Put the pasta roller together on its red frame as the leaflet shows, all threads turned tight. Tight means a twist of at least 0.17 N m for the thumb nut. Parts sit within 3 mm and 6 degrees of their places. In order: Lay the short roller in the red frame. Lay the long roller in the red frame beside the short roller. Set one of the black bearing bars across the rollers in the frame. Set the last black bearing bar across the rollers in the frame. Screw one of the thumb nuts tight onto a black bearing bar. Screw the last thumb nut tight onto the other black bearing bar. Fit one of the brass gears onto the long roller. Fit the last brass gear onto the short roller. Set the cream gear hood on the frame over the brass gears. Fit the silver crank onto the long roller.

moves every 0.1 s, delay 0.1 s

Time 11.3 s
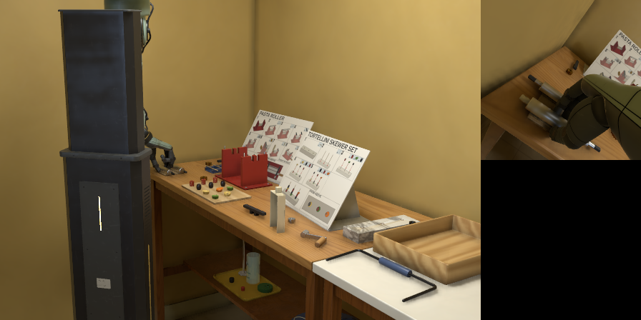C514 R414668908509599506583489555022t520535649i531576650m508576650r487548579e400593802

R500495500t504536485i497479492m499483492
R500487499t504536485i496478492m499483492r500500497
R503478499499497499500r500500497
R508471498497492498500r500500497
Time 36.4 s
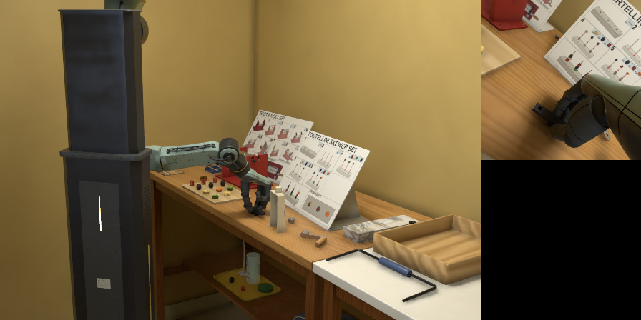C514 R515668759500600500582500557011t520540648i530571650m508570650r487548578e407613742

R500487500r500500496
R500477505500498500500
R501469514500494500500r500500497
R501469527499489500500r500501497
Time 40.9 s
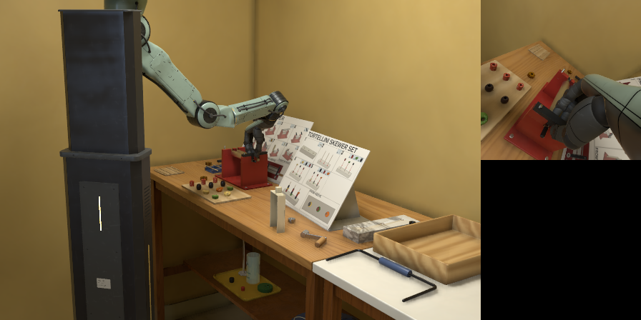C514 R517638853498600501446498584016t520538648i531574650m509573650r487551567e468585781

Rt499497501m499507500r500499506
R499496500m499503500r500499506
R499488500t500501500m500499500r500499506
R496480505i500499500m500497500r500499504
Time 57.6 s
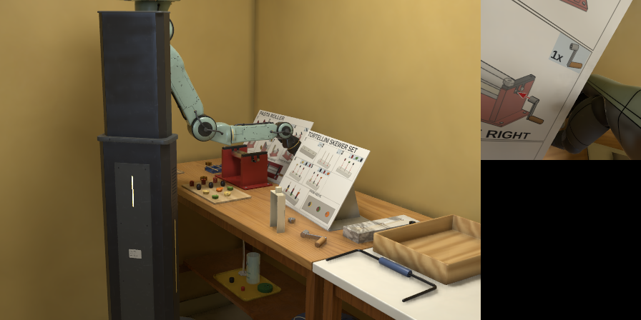C514 R576669850500600500599500511036t519529648i530584650m508584650r487549579e465604816

R499483500500501500500
R499474500
R499470500
R500474500
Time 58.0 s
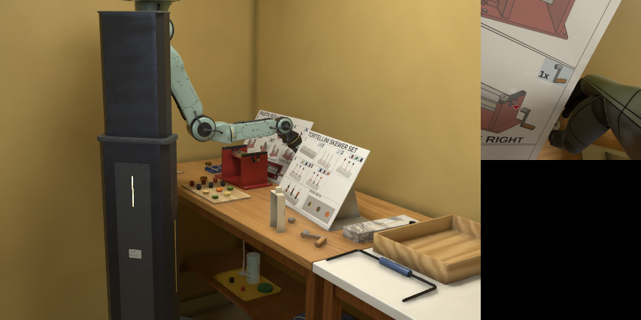C514 R575664850500600500599500510036t519529648i530584650m508584650r487549579e464604815

R500482500
R500491500
hold
hold
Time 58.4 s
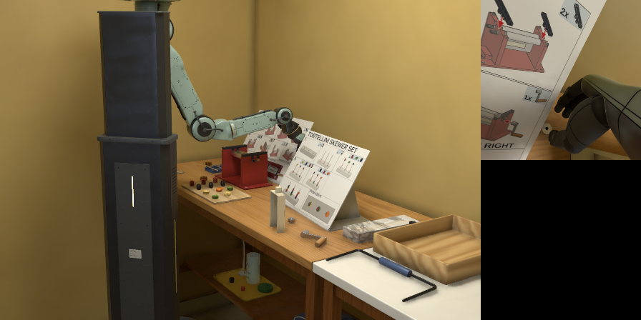C514 R575654850500600500599500510036t519529648i530584650m508584650r487549579e464604816

R501493500
R502489500501500500500
R501498500
R500509500
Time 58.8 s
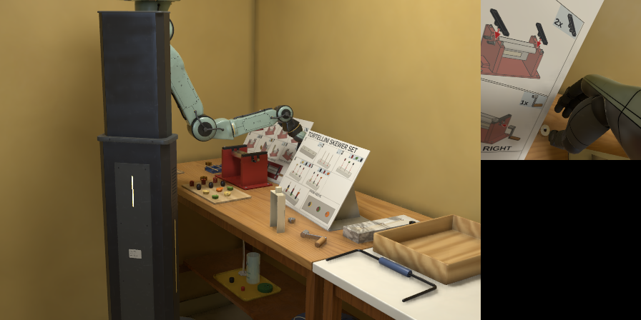C514 R576651850500600500599500510036t519529648i530584650m508584650r487549579e465604816

R500509500
hold
hold
hold
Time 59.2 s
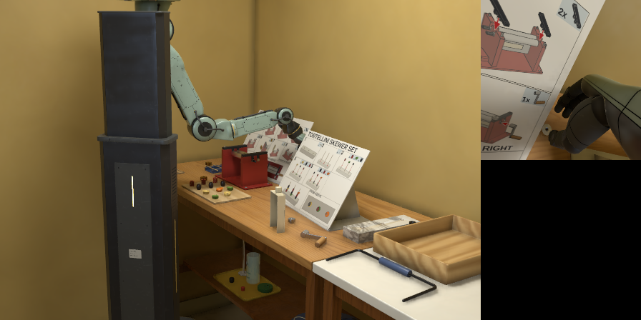C514 R576654850500600500599500510036t519529648i530584650m508584650r487549579e465604816

R499506500
R499514500499499499500
R500521500
R500524500
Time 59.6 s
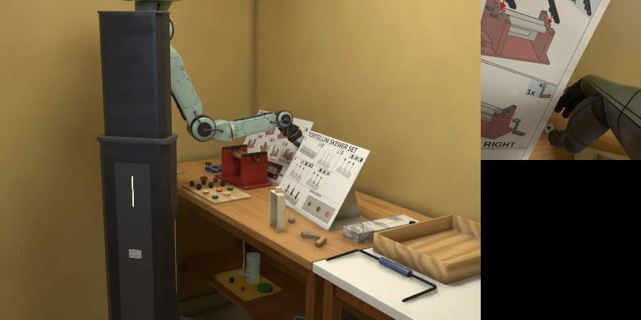C514 R576658850501600500599499511036t519529648i530584650m508584650r487549579e464604815

R500521500
R500517500
R500512500
R499509500
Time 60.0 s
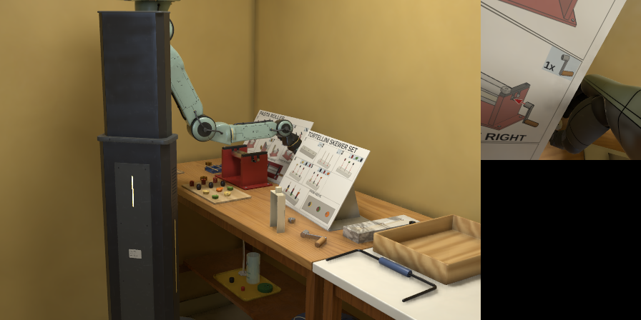C514 R576667850501600499599500511036t519529648i530584650m508584650r487549579e464604815

R499505500
hold
hold
R500492500
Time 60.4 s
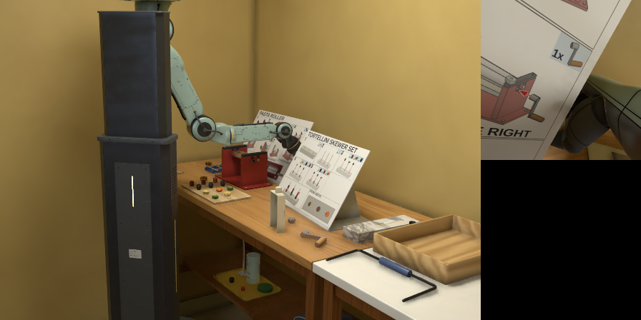C514 R576669850501600500599499511036t519529648i530584650m508584650r487549579e464604815

R501483500
R501475500
R500470500500500501500
R500474501
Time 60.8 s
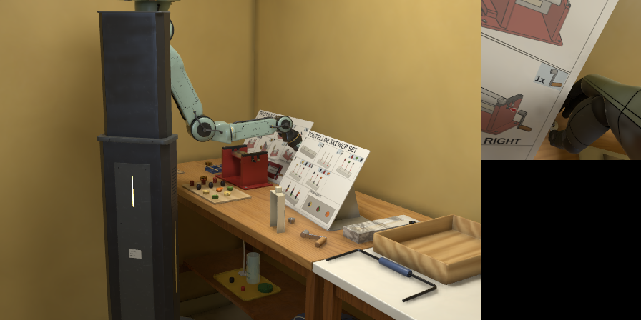C514 R576661850501600500599499511036t519529648i530584650m508584650r487549579e464604815

R500482500
R500491500
hold
hold
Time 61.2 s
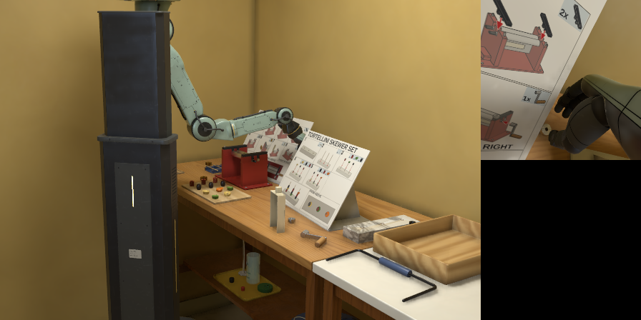C514 R576654850500600500599500511036t519529648i530584650m508584650r487549579e465604816

hold
R500494500501501500500
R500489500
R500498500
R500509500
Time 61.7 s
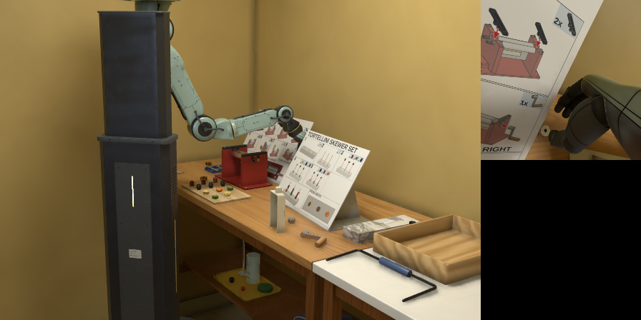C514 R576652850500600501599500510036t519529648i530584650m508584650r487549579e465604816

R500509500
R500503500
hold
hold
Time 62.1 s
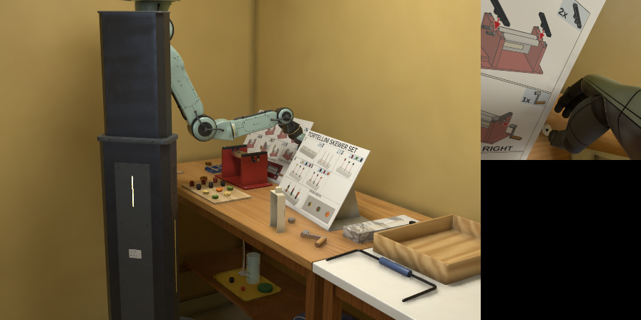C514 R576654850500600500599500510036t519529648i530584650m508584650r487549579e465604816

R499506499
R499514499
R500521500
R500523500499500500500
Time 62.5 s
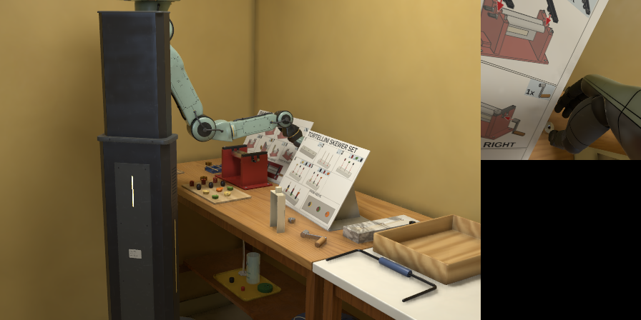C514 R576658850500600500599500510036t519529648i530584650m508584650r487549579e464604815

R500521500
R500516500
R499512500
R499509500
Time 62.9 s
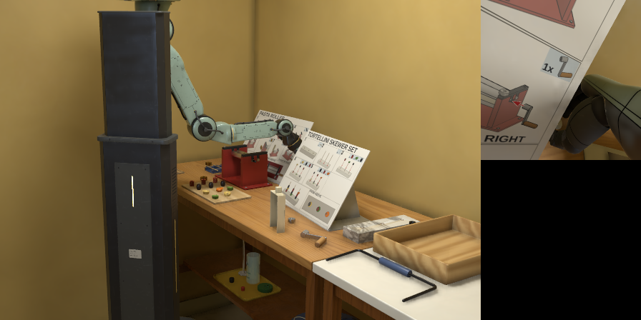C514 R576667850500600499599500510036t519529648i530584650m508584650r487549579e465604816

R499506500
hold
hold
hold
R500492500
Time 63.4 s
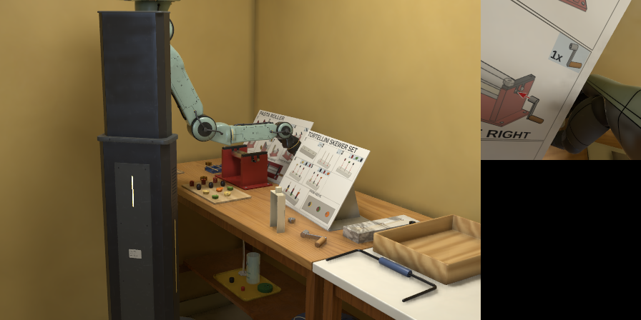C514 R576669850500600500599500510036t519529648i530584650m508584650r487549579e465604816

R501483500
R501474500
R500470500501499500500
R500474501
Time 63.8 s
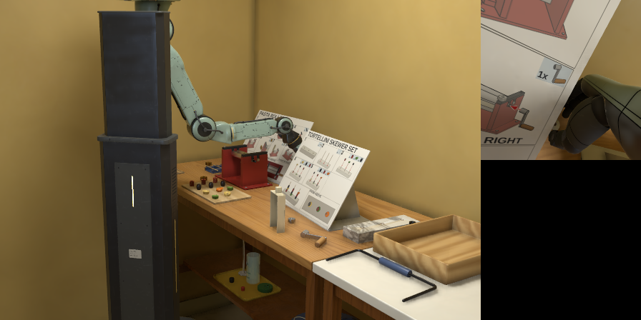C514 R576662850500600500599500510036t519529648i530584650m508584650r487549579e464604815

R500482500500500500500
R501491500
hold
hold
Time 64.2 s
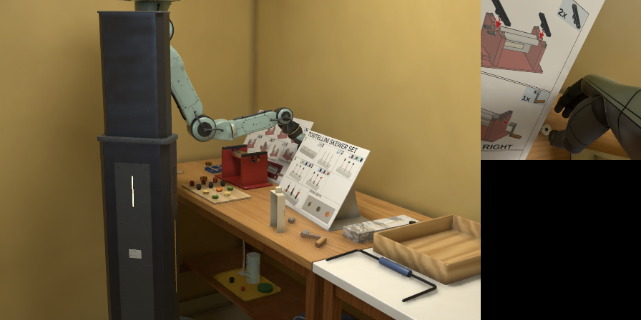C514 R576654850501600500599499511036t519529648i530584650m508584650r487549579e465604815

hold
R499492500
R499487500
R499497501
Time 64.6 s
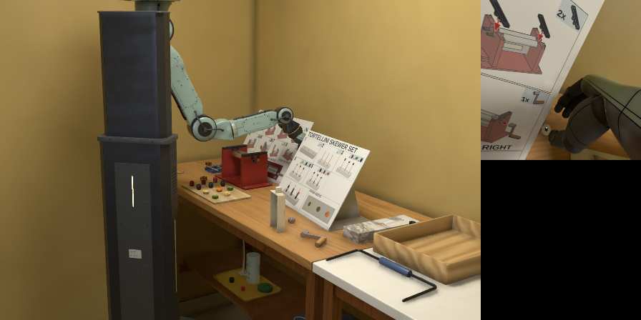C514 R576653850500600500599500511036t519529648i530584650m508584650r487549579e465604815

R500510501
R500511500
hold
hold
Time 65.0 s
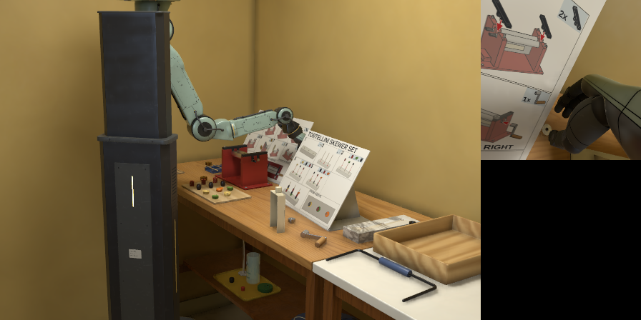C514 R576654850500600500599500511036t519529648i530584650m508584650r487549579e465604815

hold
R500506500
R500513500499500500500
R499520500
